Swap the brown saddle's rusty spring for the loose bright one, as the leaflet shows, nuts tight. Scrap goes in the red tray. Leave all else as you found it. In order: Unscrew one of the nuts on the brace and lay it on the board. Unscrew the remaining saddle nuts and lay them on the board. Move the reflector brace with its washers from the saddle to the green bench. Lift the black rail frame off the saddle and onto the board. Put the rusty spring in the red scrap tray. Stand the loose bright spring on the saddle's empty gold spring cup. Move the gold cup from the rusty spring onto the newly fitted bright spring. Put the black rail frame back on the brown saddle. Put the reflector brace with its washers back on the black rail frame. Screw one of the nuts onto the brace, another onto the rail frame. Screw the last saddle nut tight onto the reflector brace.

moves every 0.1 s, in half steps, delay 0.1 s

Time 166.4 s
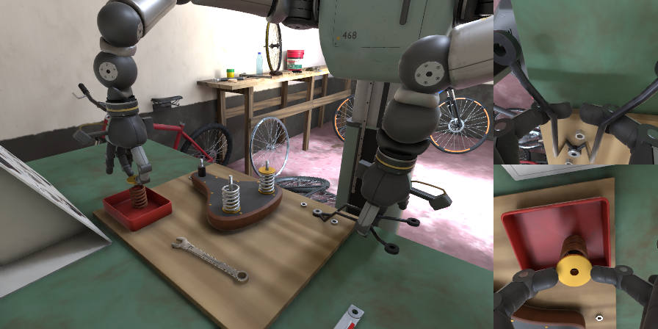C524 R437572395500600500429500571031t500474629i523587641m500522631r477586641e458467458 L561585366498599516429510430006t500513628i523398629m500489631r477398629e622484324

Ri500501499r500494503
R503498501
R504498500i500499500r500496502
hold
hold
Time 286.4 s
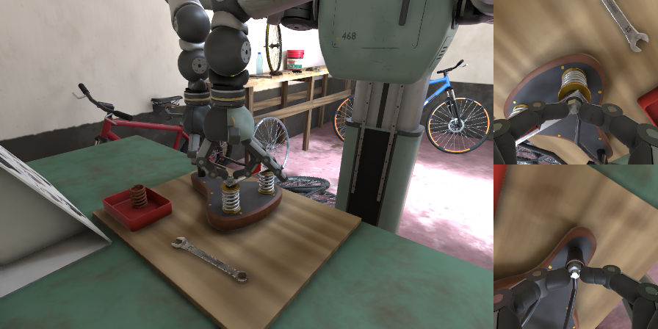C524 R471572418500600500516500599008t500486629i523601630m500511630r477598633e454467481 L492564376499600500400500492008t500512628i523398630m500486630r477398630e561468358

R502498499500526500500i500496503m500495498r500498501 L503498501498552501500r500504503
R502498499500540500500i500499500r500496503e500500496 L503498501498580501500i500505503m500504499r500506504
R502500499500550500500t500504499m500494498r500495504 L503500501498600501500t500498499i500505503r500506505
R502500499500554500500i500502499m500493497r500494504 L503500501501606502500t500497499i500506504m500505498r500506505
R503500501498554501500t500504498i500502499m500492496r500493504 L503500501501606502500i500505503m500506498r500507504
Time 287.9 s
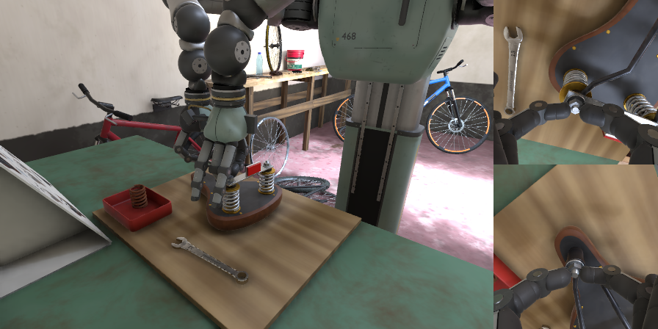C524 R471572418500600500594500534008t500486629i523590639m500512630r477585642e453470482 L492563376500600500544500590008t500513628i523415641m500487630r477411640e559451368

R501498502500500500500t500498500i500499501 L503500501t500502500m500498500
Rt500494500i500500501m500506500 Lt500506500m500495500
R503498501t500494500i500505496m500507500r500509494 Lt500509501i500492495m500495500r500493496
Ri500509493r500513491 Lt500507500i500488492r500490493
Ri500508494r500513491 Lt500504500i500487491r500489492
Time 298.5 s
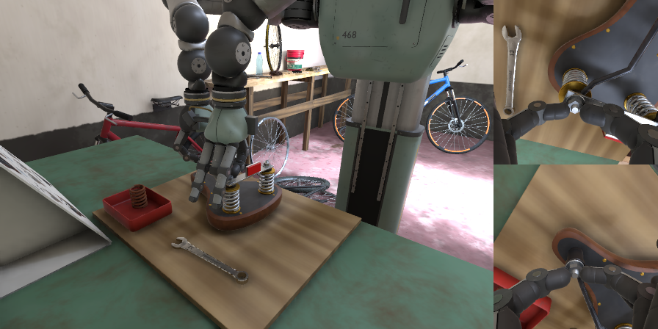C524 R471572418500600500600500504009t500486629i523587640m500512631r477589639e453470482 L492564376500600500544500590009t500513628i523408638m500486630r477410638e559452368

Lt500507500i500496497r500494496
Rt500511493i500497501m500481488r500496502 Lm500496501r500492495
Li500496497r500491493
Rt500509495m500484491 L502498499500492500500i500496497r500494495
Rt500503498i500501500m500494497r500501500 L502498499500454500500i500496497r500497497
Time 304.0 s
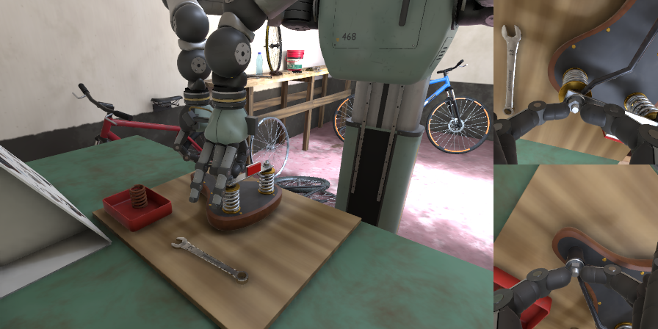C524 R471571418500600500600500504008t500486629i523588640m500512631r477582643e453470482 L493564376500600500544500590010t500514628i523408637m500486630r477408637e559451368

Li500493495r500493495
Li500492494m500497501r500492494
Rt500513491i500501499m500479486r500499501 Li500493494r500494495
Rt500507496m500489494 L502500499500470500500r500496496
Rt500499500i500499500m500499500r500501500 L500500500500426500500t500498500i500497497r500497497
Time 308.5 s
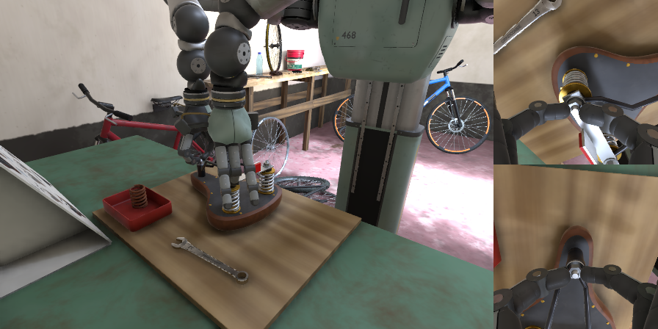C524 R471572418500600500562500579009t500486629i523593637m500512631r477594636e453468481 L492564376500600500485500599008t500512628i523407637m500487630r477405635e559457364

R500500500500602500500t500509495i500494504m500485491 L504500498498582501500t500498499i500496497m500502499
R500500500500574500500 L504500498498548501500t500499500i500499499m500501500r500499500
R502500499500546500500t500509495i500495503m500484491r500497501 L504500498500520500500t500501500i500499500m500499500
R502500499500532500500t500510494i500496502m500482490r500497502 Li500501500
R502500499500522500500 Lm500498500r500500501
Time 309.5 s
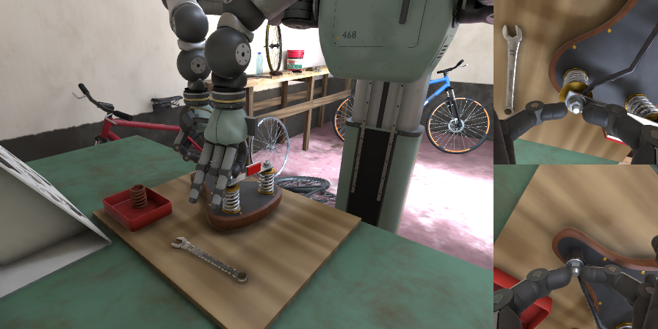C524 R471571418500600500600500504008t500486629i523583642m500512631r477584643e453471482 L492564375500600500544500590015t500517628i523408638m500484630r477406636e559452367

Rt500513491i500497501m500477485r500497501 Lr500492494
Li500496497r500494495
Ri500498501m500477484r500497501 Li500496497
Ri500498501r500497501 L501500502r500497497
Li500496496
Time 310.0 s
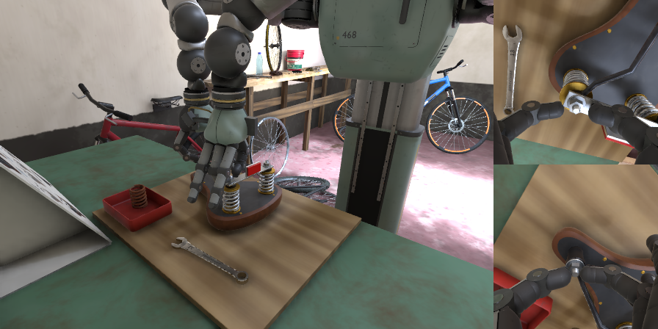C524 R471571418500600500600500503008t500486629i523580644m500512631r477580644e453471482 L492564375500600500543500590023t500522629i523403635m500481631r477399631e558452367

Li500496496
hold
Li500497498
Rt500511492m500480487 L503498501500472500500i500495495
Rt500510494m500482489 L503498501500426500500t500499500
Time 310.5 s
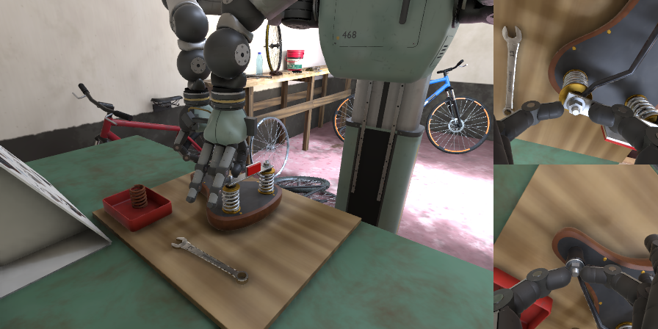C524 R471571418500600500600500503008t500486629i523578645m500512631r477578645e453471482 L492564376500600500541500591023t500522629i523402633m500481631r477397629e558452367

Rt500509494m500484490 L503498501500398500500t500496500m500504500
Rt500508495m500485491 L503498501502390499500t500498499i500498499m500502499r500500501
Rm500486492 L503498501502388499500t500497498i500502502m500506497r500504503
Rt500507495 L502498499502388499500t500498500i500499500m500502500r500500501
Rt500507496m500487493 L502498499499388498500t500499500i500500501m500502500
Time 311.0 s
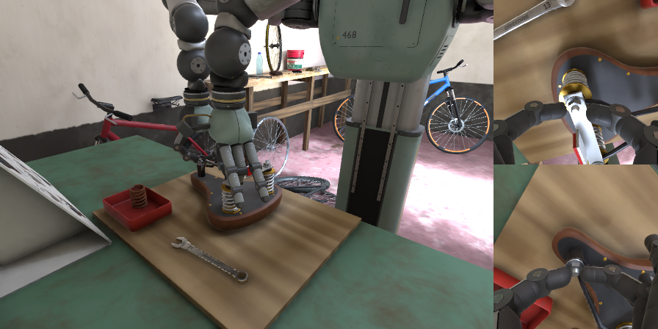C524 R471571418500600500600500503009t500486629i523578645m500512631r477578645e453471482 L492564376499600500449499586017t500519628i523398630m500485629r477399631e560460362

L502498499499388498500t500498499i500503503m500504499r500499499
L503500501502388499500t500498500i500500499m500502501r500497497
L503500501502388499500t500496500m500504501
L501498502501416497500t500496501i500498498m500498501e496510504
Rm500488493 L501498502499460498500t500496501
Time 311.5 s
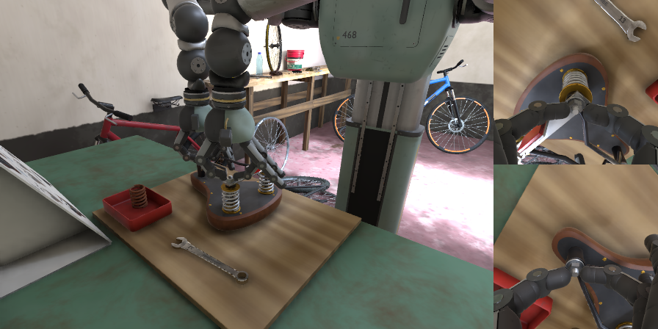C524 R471571418500600500600500503009t500486629i523578645m500512631r477578645e453471482 L492564376500600500400500500011t500516628i523401632m500487630r477401632e560468358

Rt500506496 Lt500496500m500498500
L503500501t500496500
Lt500496500
Lt500501500
Rt500508495i500501500m500485492r500501500 Lt500498498i500498498m500505498r500498498
Rt500512492i500501499m500479486 Li500499499r500499499
Rt500513491m500477485 L504500500501498502500i500501500m500505498
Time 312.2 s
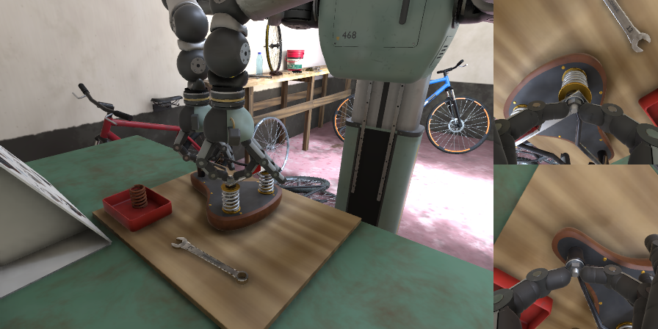C524 R471572418500600500600500503009t500486629i523579645m500512631r477579644e453471482 L492564376500600500400500491008t500512629i523401632m500486630r477401633e560468359

Ri500499500r500499500 Lr500499499
L504500498500500500500r500499499
hold
L504500498500510500500
L504500500500544500500
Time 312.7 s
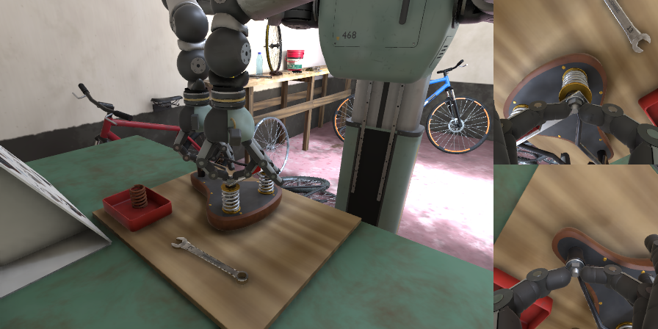C524 R471572418500600500600500503009t500486629i523578645m500512631r477578645e453471482 L492564376500600500400500491008t500512628i523406636m500487630r477404635e560468359

L504500500498578501500
L504500500499594503500
L504500500501596502500t500496498i500497497m500505498r500498499
L504500500500598500500m500506498r500499499
L504500500498598501500t500495497i500497498m500506497
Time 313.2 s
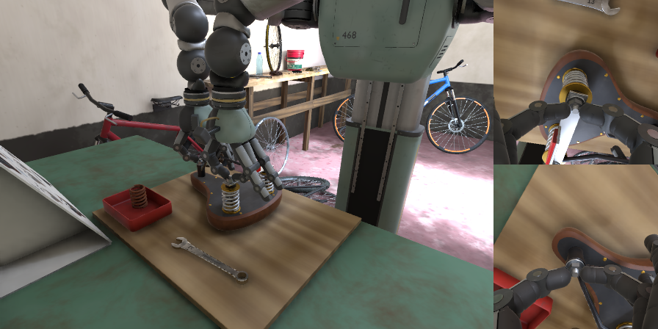C524 R471572418500600500600500503009t500486629i523578645m500512631r477578645e453471482 L492564376500600500421500562008t500513629i523406637m500487630r477403635e560463360

L504500500499596503500t500494497i500497498m500507496r500501500
L504500500501592502500m500508496r500503502
L504500498500570500500t500493497i500499499m500509496r500505503e496496509
L502500499500544500500t500493496m500509495r500506504
L503500501500530500500
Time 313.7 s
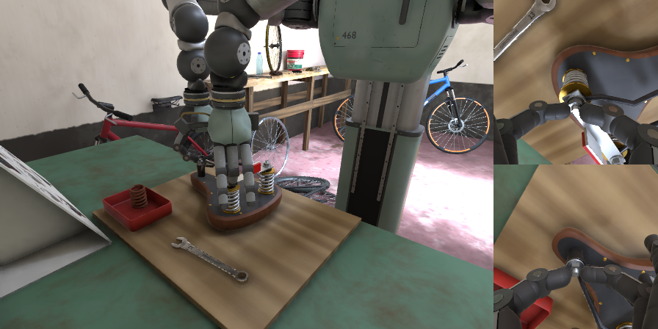C524 R471572418500600500600500503009t500486629i523578645m500512631r477578645e453471482 L492564376500600500486500599008t500513629i523405635m500487630r477407636e559457364

L504500500499522503500t500492495i500502502m500511494r500504503
L504500500499512503500t500491495i500504503m500512493r500504502
L504500498500504500500
Lt500490494m500514492r500503502
hold
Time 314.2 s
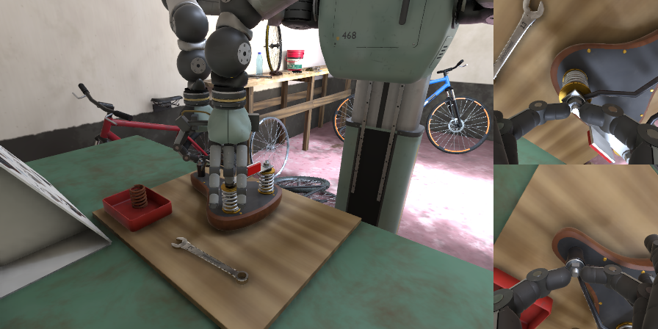C524 R471572418500600500600500503009t500486629i523578645m500512631r477578645e453471482 L492564376500600500500500600008t500513629i523408638m500487630r477413640e559456364

Rt500512492m500479486r500500501 Lt500492496m500511494r500502501
Rt500511493m500481488 Lt500498499m500503499r500501500
Rt500509494m500483490 L502500499500498500500t500501500i500499500m500499500r500499499
Rt500509495m500484491
Rt500508495m500485492 L503502501500494500500m500499500
Rm500486492 L503500501500474500500
Rt500507496m500487493 L503500501500452500500t500502500m500498500
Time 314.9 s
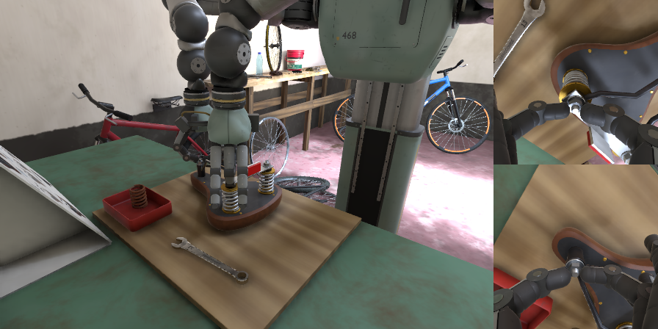C524 R471572418500600500600500503009t500486629i523578645m500512631r477579645e453471482 L492564376500600500495500600009t500513629i523409639m500487630r477413640e559456364

L500498500500442500500
L502498499500442500500t500502500
L503498501500442500500
L503498501500442500500t500502500i500496497m500501500r500493496
L503500501500442500500i500492494r500491495
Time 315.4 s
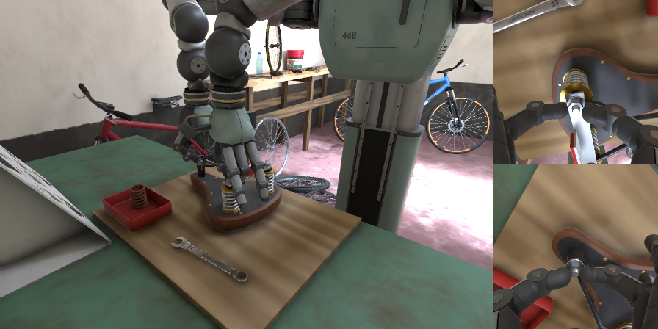C524 R471572418500600500600500503009t500486629i523578645m500512631r477579645e453471482 L492564376500600500445500584013t500515629i523410639m500485630r477413640e560460362

L501498502502440499500t500498500i500488490r500485489
Rt500506496m500488494 L500498500502440499500t500495501m500504501
L502498499500444500500
L503500501500466500500t500496500m500499500
L504500503500490500500t500501500m500501500
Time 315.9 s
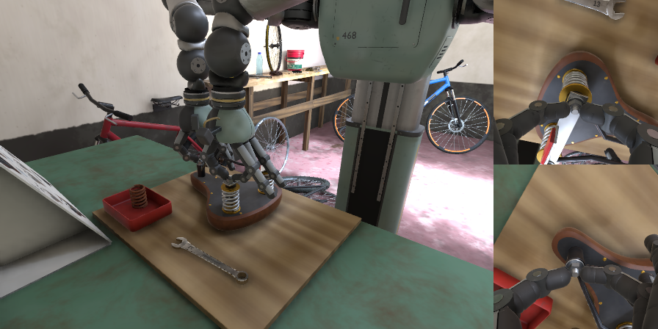C524 R471572418500600500600500503009t500486629i523578645m500512631r477579645e453471482 L492564376499600500410499544008t500513629i523401633m500487631r477401632e560465360

Lt500499498i500497497m500505497r500497498
Lt500498498i500499499m500507497r500500499
Rt500508495i500501500m500485492r500500499 L503500501500500500500i500501500r500501501
Rt500513492i500502499m500479486r500501499 Lm500505498r500503502
Ri500501500m500478485r500501499 L503500501500498500500r500504503
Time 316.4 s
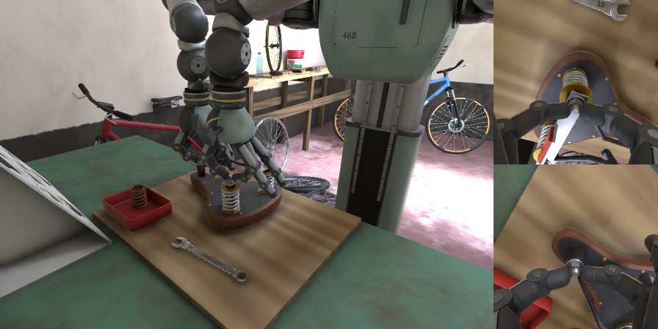C524 R471572418500600500600500503009t500486629i523579645m500512631r477578645e453471482 L492564376500600500410500543008t500513628i523404635m500488630r477401632e560466360

Rt500514491i500499500m500477485r500501500 Lr500503502
Rr500499500 Lr500502502
hold
L503500501500510500500
L503500501500542500500r500499499
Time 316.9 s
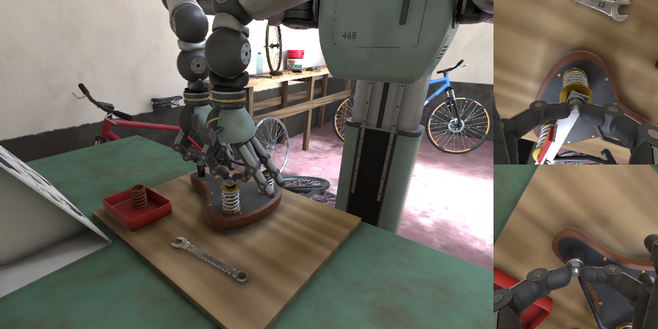C524 R471572418500600500600500503009t500486629i523578645m500512631r477578645e453471482 L492564376500600500410500543008t500513629i523406637m500488630r477404635e560466360

L503500501498574501500
L502500499499588503500
L503502501501592502500t500496498i500496497m500507497r500501500
L503502501500594500500m500508496r500502502
L503502501498596501500i500497498m500509496r500504503
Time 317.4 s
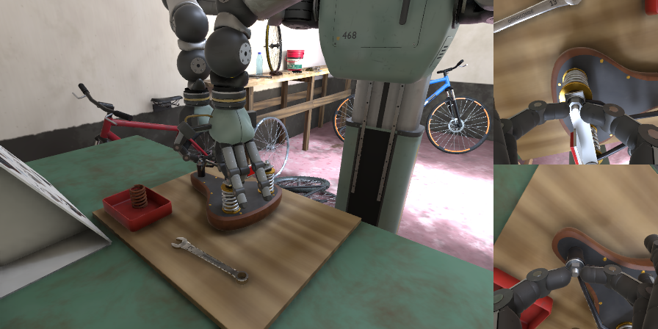C524 R471572418500600500600500503009t500486629i523578645m500512631r477578645e453471482 L492564376500600500459500591009t500513629i523406636m500487630r477404634e560461362

L503502501499594503500t500495497m500509496r500504503
L504500500501586502500t500495497i500501500m500509496r500501501
L503502501500564500500r500501501
L503502501500542500500
L503502501500532500500t500494497i500505503m500511495r500499499
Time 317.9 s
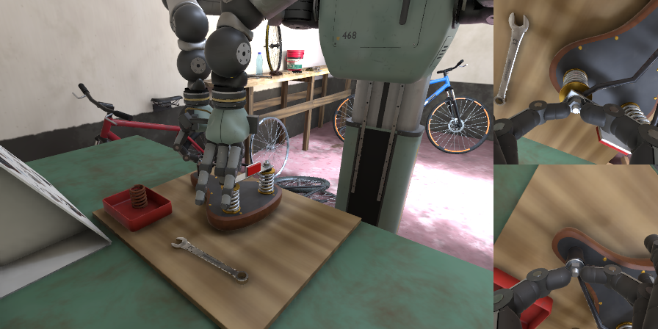C524 R471572418500600500600500503009t500486629i523578645m500512631r477578645e453471482 L492564376500600500531500595009t500514629i523405635m500487630r477406637e559454366

L504502500500524500500
L503502501500512500500t500492496m500512494
L504502503500504500500i500504503m500513493r500501501
Lt500491495i500504503m500514492r500504502
hold
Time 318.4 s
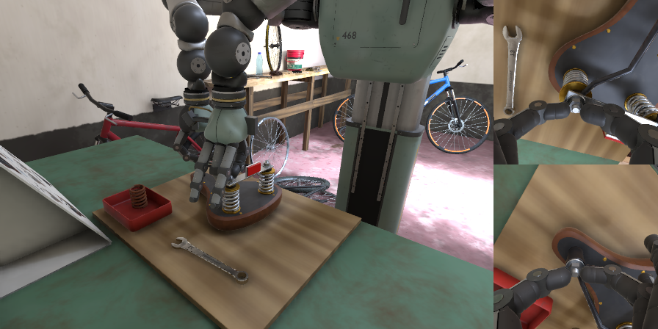C524 R471572418500600500600500503009t500486629i523578645m500512631r477578645e453471482 L492564376500600500544500590009t500514629i523410639m500487630r477406636e559452367

Rt500510494m500483490 Lt500494496i500502501m500511494r500501501
R501500502500498500500t500503499m500494498 L503502501500498500500t500498499i500499499m500503499r500497498
Rt500499500m500500501 Lt500501500i500498498m500500501r500498499
Rm500501500 Lm500499500r500499499
Rt500498500 Lt500502500r500497498
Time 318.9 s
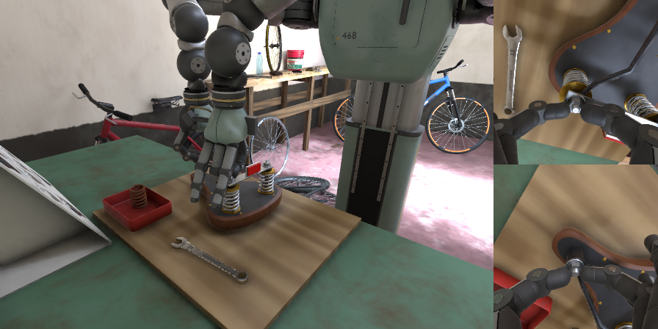C524 R471571418500600500600500504009t500486629i523578645m500512631r477578645e453471482 L492564376500600500543500590009t500514629i523412639m500487630r477409639e559452367

R503502501t500498500m500502500 Lm500498500
R503496501t500496500i500503499m500504500r500503499 L503496501t500505500i500499500m500496500r500496497
R503480501t500493500i500511495m500508500r500511495e502484499 L503482501500502500500t500508500i500495497m500491500r500495496
R503458501t500493500i500514492m500508500r500517491e503472501 L504464500500500500500i500493496r500495496
R504432500i500514492m500505500r500514492e506450504 L506442499501494502500i500491494m500496500r500494495
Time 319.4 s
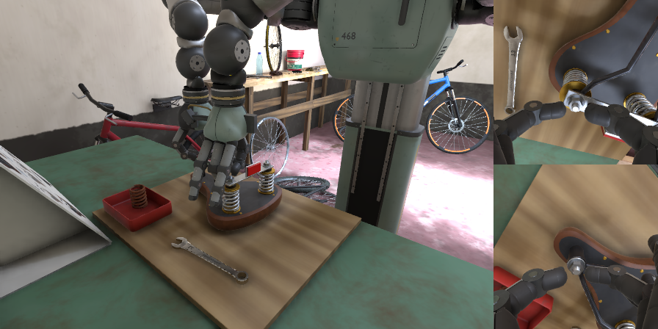C524 R471569418500600500600500504019t500481629i523584642m500518631r477583642e453470483 L492562376500600500544500590020t500519629i523408637m500481630r477404635e559452367

R504416503i500513491r500513491e511434508 L508428498500480500500t500501500i500492494m500501500r500495495
R497410508501502502500i500510492r500510492e514432515 L513434494500452500500t500503500i500494495m500499500
R487408515i500508493e515438526 L513444489500426500500t500506501m500495500r500496497
R472412530t500496500m500504500r500505496e517444543 L515460486502412499500t500510500i500497497m500491500r500498498
R464422540t500493500m500507500e517456552 L517472485501406497500t500512503m500488503r500496496
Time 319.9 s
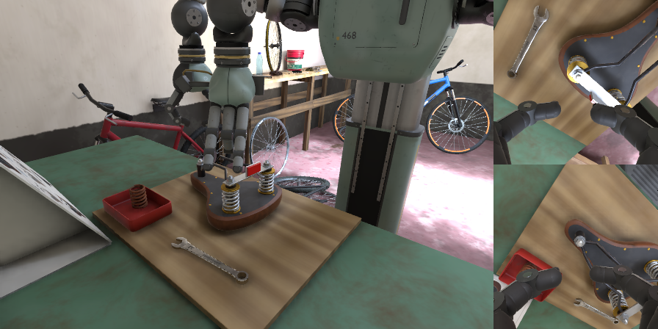C524 R468546420500600499600500503027t500477629i523600631m500521631r477601631e456454488 L494546374499600500503500600031t500525629i523400631m500477630r477400632e564444364

R469442536t500490501m500510500e513474543 L518478487501404497500t500513507m500488507
R479464524t500488504m500511504 L516480487499402498500t500510508i500496497m500490508
R492484511t500488508m500511508 L517480485500404500500
Rm500508507 L519478484502404499500i500497497e513496487
R504498498 L519478484502402499500t500501501i500499499e513486494
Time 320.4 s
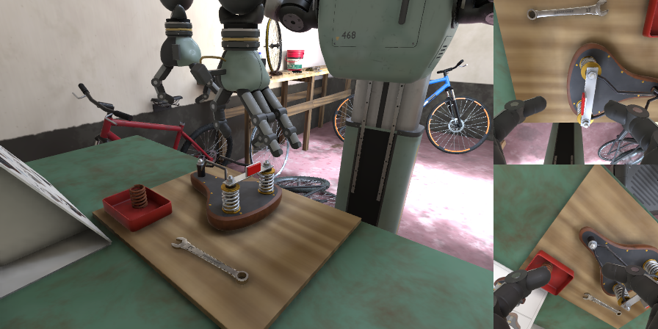C524 R462536427500600500600500503054t500464634i523602629m500535636r477603629e459448498 L498540370499600500424499564059t500539636i523398629m500462638r477398629e569447357

L518478487499406498500e512486496
L515482490499424498500e508496494
L510486493500446500500e504496498
L507494496500472500500e501496502
L504498500500492500500e497498504
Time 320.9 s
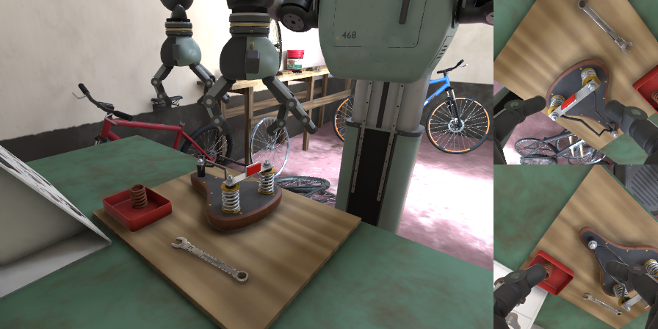C524 R462536427500600500600500503060t500460638i523602629m500538639r477603629e459447498 L501536367499600500400499500060t500540637i523397629m500462639r477398629e572443354

hold
hold
hold
L504498500
hold
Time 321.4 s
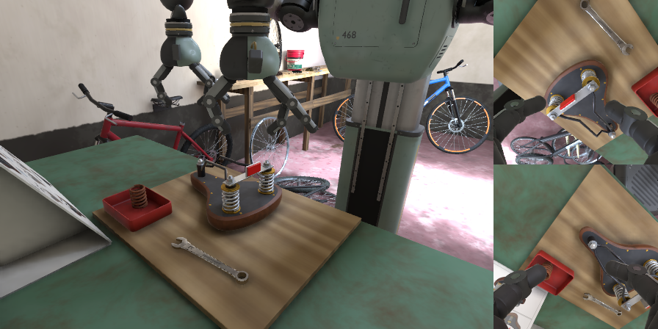C524 R462536427500600500600500503060t500460637i523602629m500538639r477603629e459447498 L501536367500600500400500499060t500539637i523397629m500462639r477398629e573443355

hold
hold
hold
hold
hold
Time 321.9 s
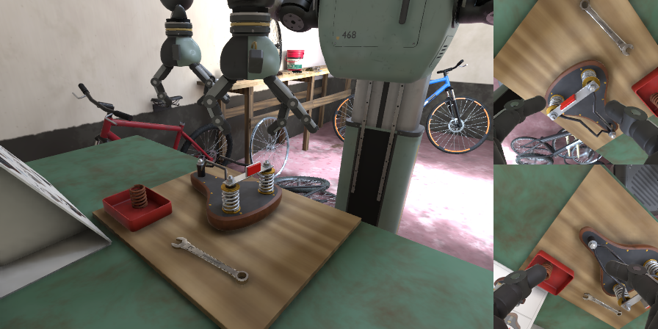C524 R462536427500600500600500503060t500460637i523602629m500538639r477603629e459447498 L501536367500600500400500499060t500539637i523397629m500462639r477398629e573443354

done
